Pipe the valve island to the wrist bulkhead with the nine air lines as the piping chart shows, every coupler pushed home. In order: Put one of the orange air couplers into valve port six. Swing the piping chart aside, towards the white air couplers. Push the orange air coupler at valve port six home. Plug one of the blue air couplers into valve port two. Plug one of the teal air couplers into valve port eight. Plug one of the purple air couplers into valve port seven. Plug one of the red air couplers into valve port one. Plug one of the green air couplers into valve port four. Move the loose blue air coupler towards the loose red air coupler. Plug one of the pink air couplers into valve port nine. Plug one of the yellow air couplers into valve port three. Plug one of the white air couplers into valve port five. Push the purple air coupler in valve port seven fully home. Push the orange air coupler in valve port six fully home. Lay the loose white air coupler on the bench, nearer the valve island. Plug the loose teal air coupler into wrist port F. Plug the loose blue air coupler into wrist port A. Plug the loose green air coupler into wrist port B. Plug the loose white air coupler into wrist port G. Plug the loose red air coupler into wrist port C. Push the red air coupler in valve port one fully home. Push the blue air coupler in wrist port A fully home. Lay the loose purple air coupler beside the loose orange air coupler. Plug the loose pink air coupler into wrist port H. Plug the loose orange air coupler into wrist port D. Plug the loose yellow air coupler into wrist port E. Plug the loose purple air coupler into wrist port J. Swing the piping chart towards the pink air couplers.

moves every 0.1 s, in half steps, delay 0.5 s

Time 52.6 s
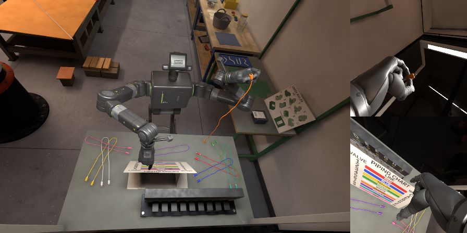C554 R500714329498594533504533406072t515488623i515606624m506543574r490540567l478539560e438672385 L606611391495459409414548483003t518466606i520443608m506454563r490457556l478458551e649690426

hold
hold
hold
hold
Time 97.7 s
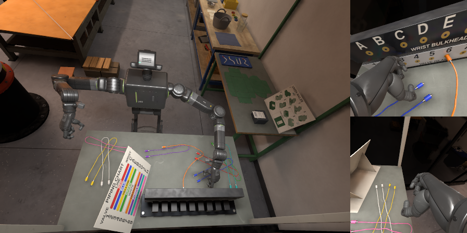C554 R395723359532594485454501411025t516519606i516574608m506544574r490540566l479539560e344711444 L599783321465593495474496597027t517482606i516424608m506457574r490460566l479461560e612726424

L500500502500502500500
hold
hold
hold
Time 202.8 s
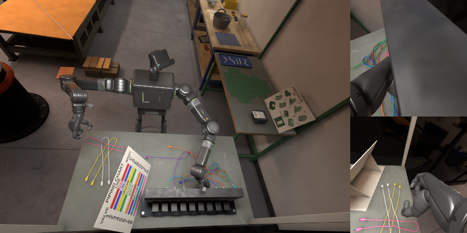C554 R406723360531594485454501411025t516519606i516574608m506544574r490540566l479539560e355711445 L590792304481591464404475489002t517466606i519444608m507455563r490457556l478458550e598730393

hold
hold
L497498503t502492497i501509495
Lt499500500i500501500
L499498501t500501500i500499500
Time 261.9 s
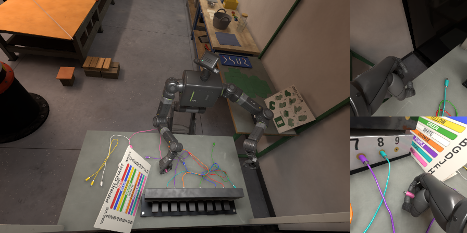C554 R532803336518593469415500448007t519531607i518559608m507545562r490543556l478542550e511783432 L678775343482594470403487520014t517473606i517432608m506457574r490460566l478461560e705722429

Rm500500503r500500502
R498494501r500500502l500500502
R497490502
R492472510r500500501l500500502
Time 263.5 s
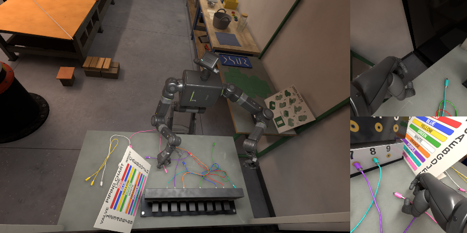C554 R527792343519594470415500448015t517526606i517568607m506543574r490540566l479540559e507783434 L678774343482594470403488520014t517473606i517432608m506457574r490460566l478461560e705722429

R513538480498508501500
R510536486500506500500e510500496
R504528495
R497520499
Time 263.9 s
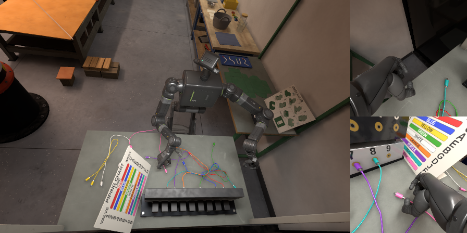C554 R528794341519593469414501449015t517526606i517568607m506543574r490540566l479540559e508783433 L678774343482594470403488520014t517473606i517432608m506457574r490460566l478461560e705722429

R497514502
R498506501
hold
hold
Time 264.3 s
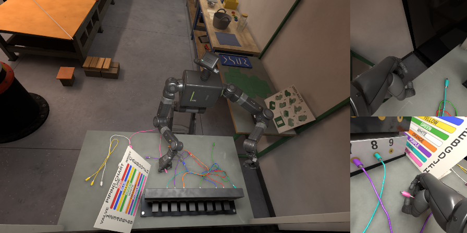C554 R530801338517593468411500454015t517526606i517568607m506543574r490540566l479540559e512784432 L678775343482594470403487520014t517473606i517432608m506457574r490460566l478461560e705722429

Rt500505500i500495500
R498502501
Ri500495500
Ri500495500
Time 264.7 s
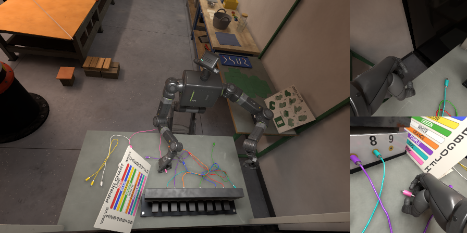C554 R530804338517593468411500454015t517526606i517568607m506543574r490540566l479540559e511784433 L678774343482594470403488520014t517473606i517432608m506457574r490460566l478461560e705722429

Rt500501501
Rt500502501i500495501
Rt500503500i501495500
Rt500504500i501495500
Rt500502498i500497498
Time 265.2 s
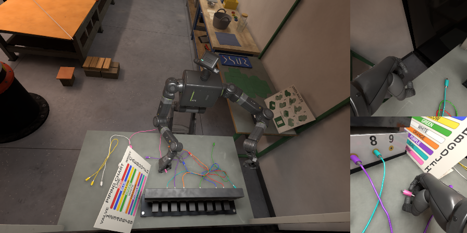C554 R530804337517593468411500454008t517530606i518563607m507543574r490540566l479540559e511784433 L678774343482594470403487520014t517473606i517432608m506457574r490460566l478461560e705722429

Rt501508496i502492495m500500497r500500497l500500498
Rt502514492i503487491
Rt502515493i503487492m500500497r500500497l501500497
R499498503t502515493i503485492m500500497r500500497
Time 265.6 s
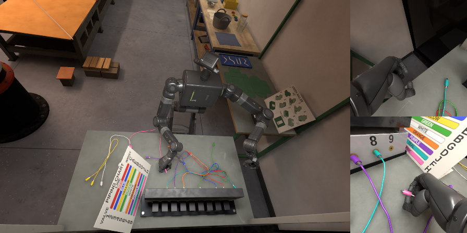C554 R530803337517593468411500454004t518532606i518558608m507543574r490540566l479540559e511784433 L678774343482594470403487520014t517473606i517432608m506457574r490460566l478461560e705722429

R499492503t501513494i503487493m500500497r500500497l501500498
R499484503t501512494i503488494m500500497r500500497l500500498
R498474501t501508496i502492496m500500497r500500497l500500498
R498466501t500506497i501493496m500500497l500500498
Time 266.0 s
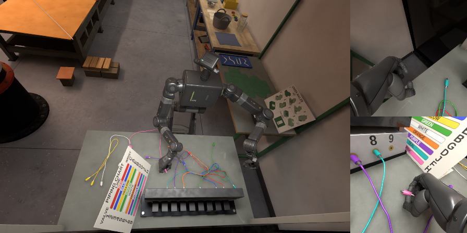C554 R530804337517593468411500454001t518534605i519557607m507543572r490540564l479540558e511784433 L678775343482594470403487520014t517473606i517432608m506457574r490460566l478461560e705722429

R498458501m500500497r500501497l500501498
R498464501m500500497l500501498
R497478502
Rt501506497m500501499r499501499l500501499
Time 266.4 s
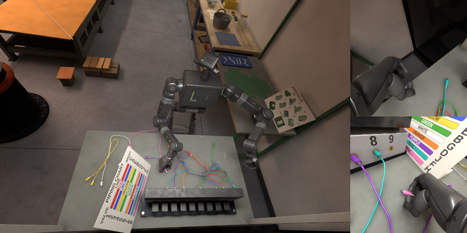C554 R530803338517593468411500454001t518534606i518557608m507544568r490540561l479540555e512784433 L678775343482594470403488520014t517473606i517432608m506457574r490460566l478461560e705722429

hold
hold
R498476501502508496500r500502499
R498454501505518492500
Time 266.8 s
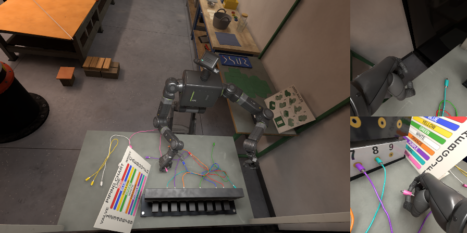C554 R530796338517593468411500454001t517534606i518557608m507544564r491541557l479541552e512783430 L678774343482594470403488520014t517473606i517432608m506457574r490460566l478461560e705722429

R494436494506528487500t501507497
R488438489506534484500t501506497
R476450473506536484500
R464470459506536484500e517460444
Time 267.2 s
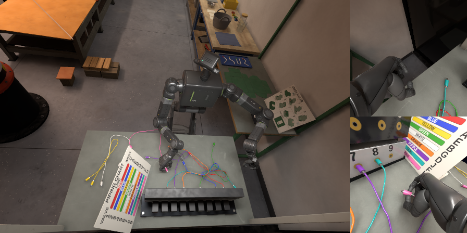C554 R530795338517593468411500454002t518534606i518557608m507545563r490542556l478542551e512783430 L678775343482594470403488520014t517473606i517432608m506457574r490460566l478461560e705722429

R452492443504536483500
R448506434504534483500
R458518430501526487500t501507497i502492496
R469526430501518490500t500509496i502490494
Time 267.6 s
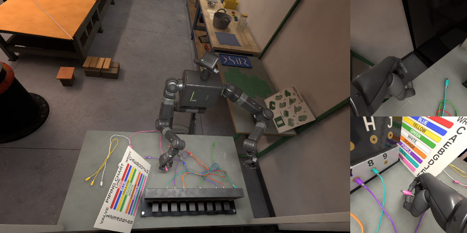C554 R529785336519593468405508469002t518534606i518557608m507545563r490543556l478542551e517779422 L678775343482594470403488520014t517473606i517432608m506457574r490460566l478461560e705722429

R484534434500510496500t501510495i503489493
R494536442t501512494i502487492
R501530457t502513493i501486491
R499522469t503515492i497486491
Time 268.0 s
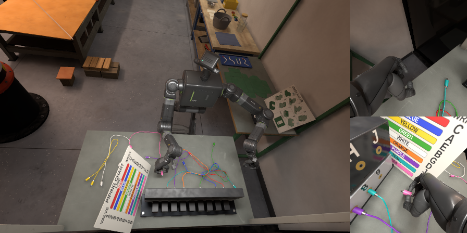C554 R521782326521592467402520493002t518534606i518557608m507545563r490543556l478542551e521771412 L678774343482594470403488520014t517473606i517432608m506457574r490460566l478461560e705722429

R499512484
Rt503511494i502489494m500501499
Rt502506497i500493497
hold
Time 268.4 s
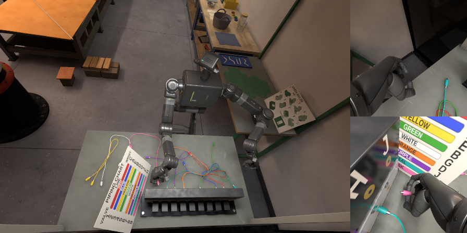C554 R518789312523591466403525502001t517534606i524556607m507545563r490543556l478542551e523763404 L678775343482594470403488520014t517473606i517432608m506457574r490460566l478461560e705722429

Ri499493496
hold
hold
R498498497
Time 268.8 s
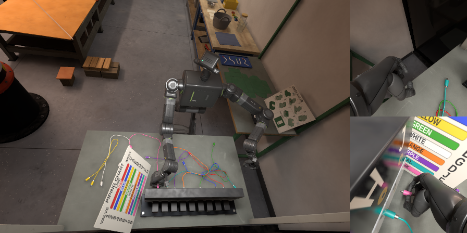C554 R518792308522591466403524501001t517534606i521556608m507545563r490543556l478542551e524760402 L678775343482594470403488520014t517473606i517432608m506457574r490460566l478461560e705722429

R497498492
R498496489
R498498489
R500498488
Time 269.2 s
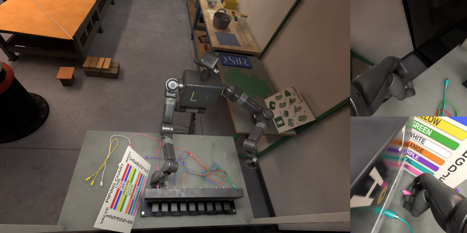C554 R518792308522591465403524501002t518534606i519557608m507546562r490543556l478542551e524760402 L678774343482594470403488520014t517473606i517432608m506457574r490460566l478461560e705722429

R500498488
R500498488
R500496488
R502496489
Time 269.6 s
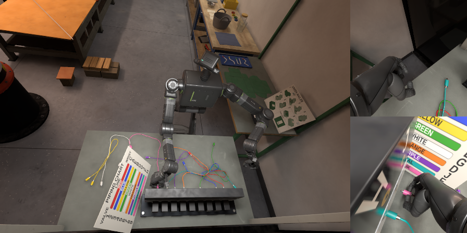C554 R518792307522591466403524501002t518534606i519557608m507546562r490543556l478542551e524759401 L678774343482594470403488520014t517473606i517432608m506457574r490460566l478461560e705722429

R506496487t502508497i501491495
R506496484t503509496i502489494
R504496488t503511495i502488493
R501494490t503512494i502487492
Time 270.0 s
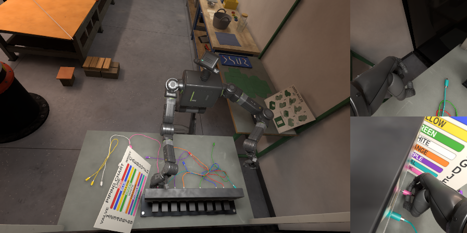C554 R518792304522591466403524501002t518534606i519557608m507546562r490543556l478542551e525756399 L678775343482594470403488520014t517473606i517432608m506457574r490460566l478461560e705722429

Rt503514493i501485490
R497494492
R496498493t504514493
R497500492
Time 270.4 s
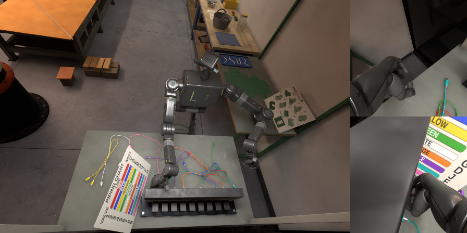C554 R519792302522591466403524502002t517534606i519557608m507546562r490543556l478542551e526753397 L678774343482594470403488520014t517473606i517432608m506457574r490460566l478461560e705722429

R500502493
R500500493
R500498493
hold
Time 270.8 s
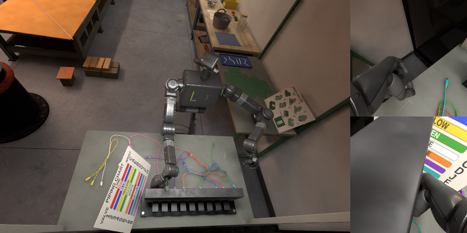C554 R519792302522591466403524502001t516535605i518557608m507546562r490543556l478542551e526752396 L678774343482594470403488520014t517473606i517432608m506457574r490460566l478461560e705722429

hold
hold
R500496488
R500496486
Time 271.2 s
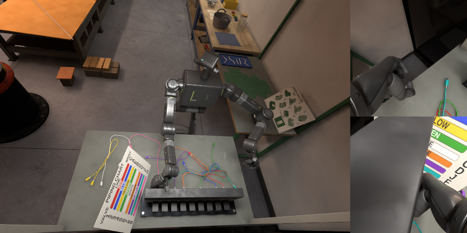C554 R519792301522591465403524502001t516535605i518557608m507546562r490543556l478542551e526751396 L678774344482594470403488520014t517473606i517432608m506457574r490460566l478461560e705722429

R499496484
Rt504514493i503485491
hold
hold
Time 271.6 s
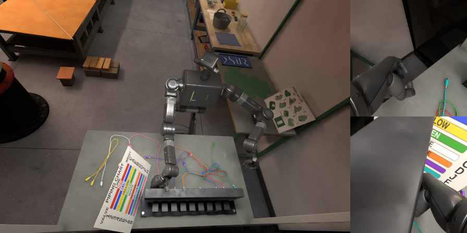C554 R519792301522591466403524502001t516535605i518557608m507546562r490543556l478542551e526751396 L678774344482594470403488520014t517473606i517432608m506457574r490460566l478461560e705722429

R497498499
R496498509
R496498512
R496498509502500499500
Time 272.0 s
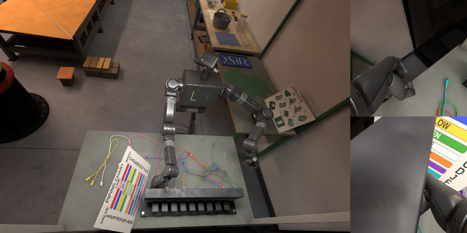C554 R519792301522591466403524502001t515535605i518557608m507546562r490543556l478542551e526750395 L678774344482594470403488520014t517473606i517432608m506457574r490460566l478461560e705722429

Rt502510495i501489494
Rt502508496i501491495
R497500507t502510495i503489494
R497500507t502512494i503488492
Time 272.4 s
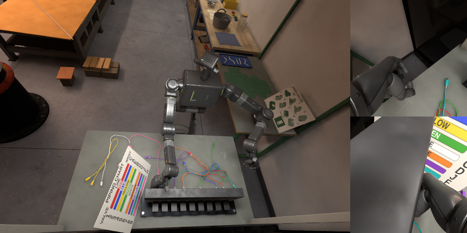C554 R519792301522591465403524501001t516535605i519557608m507546562r490543556l478542551e526752396 L678774343482594470403488520014t517473606i517432608m506457574r490460566l478461560e705722429

Rt502513493i501486491
Rt501515492i500485490
hold
hold
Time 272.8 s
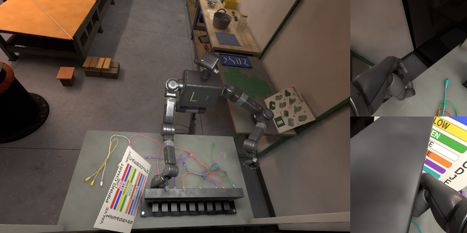C554 R519792301522591466403524501001t516535606i518557608m507546562r490543556l478542551e526753397 L678775343482594470403487520014t517473606i517432608m506457574r490460566l478461560e705722429

R497500514
R495500522
R495500529
R496496531t501510494i502488493
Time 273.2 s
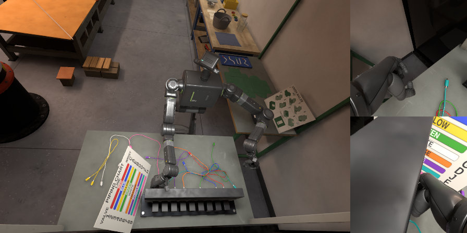C554 R519792302522591466403524501001t517535606i518557608m507546562r490543556l478542551e526753397 L678775343482594470403487520014t517473606i517432608m506457574r490460566l478461560e706722429

R499498532t501506497i502493496
R498498530i499493496
R496500519i496494497
R496498509i499493496
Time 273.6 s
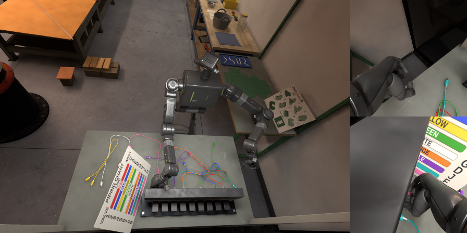C554 R519792304522591466403524502001t516535606i518557608m507546562r490543556l478542551e525755398 L678775343482594470403487520014t517473606i517432608m506457574r490460566l478461560e705722429

hold
hold
hold
hold
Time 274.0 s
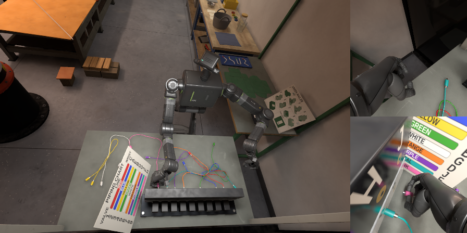C554 R518792309522591466403524502001t515535606i521557608m507546562r490543556l478542551e524761403 L678774343482594470403487520014t517473606i517432608m506457574r490460566l478461560e705722429

hold
hold
hold
hold
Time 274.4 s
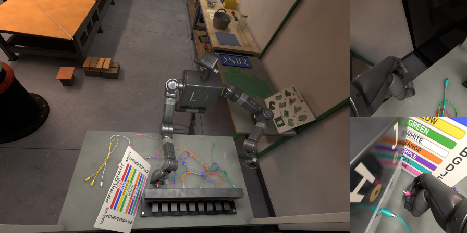C554 R518792310522591466403524502002t516535606i518557608m507546562r490543556l478542551e524762403 L678775343482594470403487520014t517473606i517432608m506457574r490460566l478461560e705722429

hold
R499470503499492503500
R502442511500482507500e483500499
R511434540498472511500e475524521
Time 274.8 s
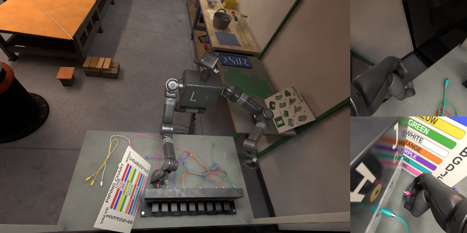C554 R518792310522591466403524502002t516535606i518557608m507546562r490543556l478542551e524762403 L678775343482594470403487520014t517473606i517432608m506457574r490460566l478461560e705722429

R522454576497468514500t501507496i502491495
R534474602497466514500t501508496i502490494
R538490611495466515500t501510495i502488493
R541506612495466515500t501511494i502487492
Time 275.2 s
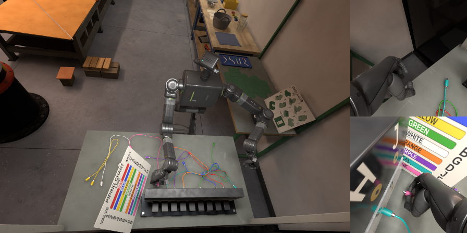C554 R518791310522591466403524500002t516535606i518557608m507546562r490543556l478542551e524762403 L678775343482594470403487520014t517473606i517432608m506457574r490460566l478461560e705722429

R538522608495466515500t502513493i503486491e468558587
R529552586496466512500t502514492i502485490e463550590
R517578556495470510500i500486491e462540586
R508586528497478507500e471528570
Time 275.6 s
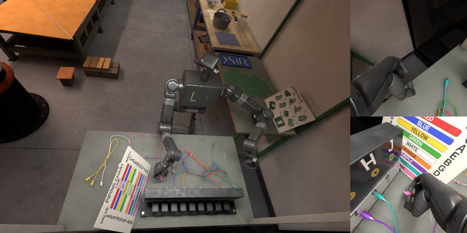C554 R522781322521593468403515480002t516535606i519557608m507546562r490543556l478542551e519770411 L678774343482594470403487520014t517473606i517432608m506457574r490460566l478461560e705722429

R502570511498486504500t503510494i502488493
R499554503t502505497i502493496
R498538501
R497524502
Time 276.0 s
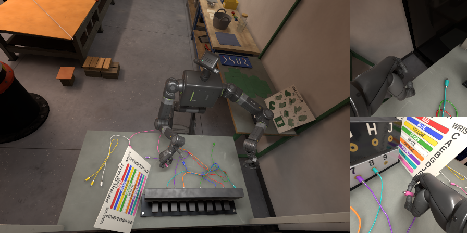C554 R530785342519593469409504458001t514535606i520557608m507546562r490543556l478542551e513782427 L678774343482594470403487520014t517473606i517432608m506457574r490460566l478461560e705722429

R498516501i500493496
hold
hold
Rt501507496i501491495
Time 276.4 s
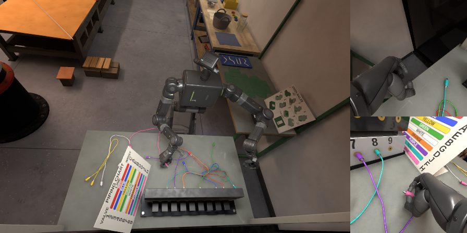C554 R531799346519594470415500448001t515535606i519557608m507546562r490543556l478542551e509786438 L678774343482594470403488520014t517473606i517432608m506457574r490460566l478461560e705722429

Rt501509495i502489494
Rt502510494i503488493
Rt501505498i501494497
Rt499500500i498499500
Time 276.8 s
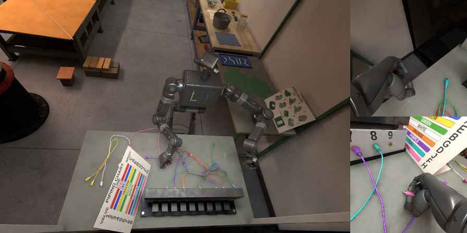C554 R531803345519593470415500448002t515535605i519557608m507546562r490543556l478542551e509786440 L678774343482594470403487520014t517473606i517432608m506457574r490460566l478461560e705722429

Rt500499500i495501501
Rt501498500i499502500
Rt501497500i499502500
Rt500497500i499503499
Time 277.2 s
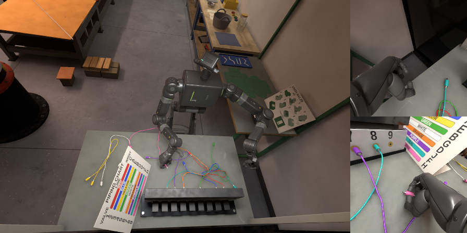C554 R531803346519594470415500448001t515535605i521557608m507546562r490543556l478542551e509786440 L678775343482594470403487520014t517473606i517432608m506457574r490460566l478461560e705722429

Rt500492500i498509499m500499504r500498504l500500502
Rt501494501m500499506r500499503l500499503
Rt502496501i500504500m500500506r500498507l501497504
Rt502498501m500500506r500500504l501498505
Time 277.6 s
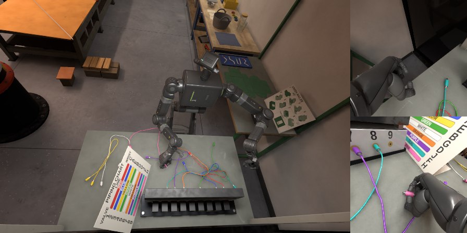C554 R531803346519594470414500448004t515534606i519559609m507546562r490543556l478542551e509786440 L678774343482594470403487520014t517473606i517432608m506457574r490460566l478461560e705722429

Rm500499505r500500504l500500503
Rt501500500m500499504r500500502l500500503
R498496501498500501500r500500502
R497488502t500501500
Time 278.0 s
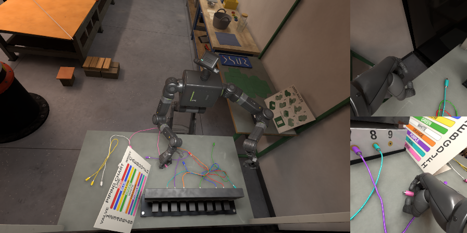C554 R531803346519594470414501448014t515526606i517567607m507544566r490542559l478541553e509786440 L678774343482594470403488520014t517473606i517432608m506457574r490460566l478461560e705722429

R494474509m500500501r500499501l500500501
R487454520r500499501
R482448531
R476452537e474498512
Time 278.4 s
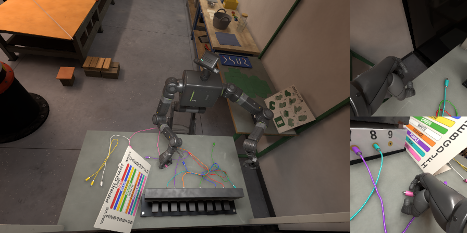C554 R531803346519594470414501448016t517525607i518567608m507544573r490541564l478539558e509786440 L678774343482594470403488520014t517473606i517432608m506457574r490460566l478461560e705722429

R478470533e475498513
R486484519e484500508
hold
hold
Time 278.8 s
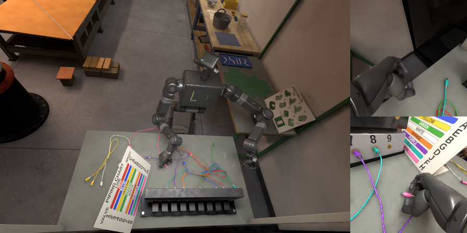C554 R530799347518593469414500448015t517526607i518567608m507544574r490540565l478539559e509786440 L678775343482594470403487520014t517473606i517432608m506457574r490460566l478461560e705722429

hold
hold
hold
hold
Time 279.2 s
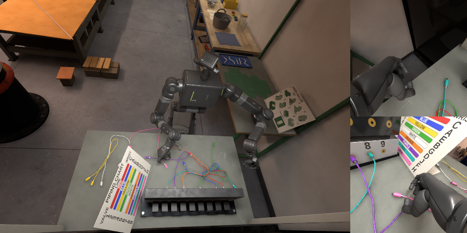C554 R526792353518593469415500448014t517526607i518567608m507544574r490540566l478539559e505786442 L678774343482594470403488520014t517473606i517432608m506457574r490460566l478461560e705722429

hold
R498470501500490500500
R497446502500482500500
R487456501499474498500
